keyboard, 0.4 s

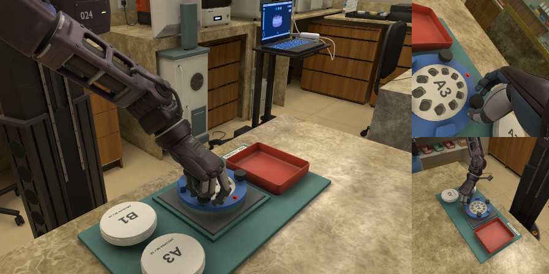R -1 360 481, 0 100 0, 92 0 -40, 32, tips 13 17 104, 20 62 105, 5 61 105, -8 34 53, -19 34 48. Base. Camera 427, 0 45 89, 100 0 0

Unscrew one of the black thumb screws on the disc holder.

> a1 w1 e42 ring 0 -1 1 little 0 0 2
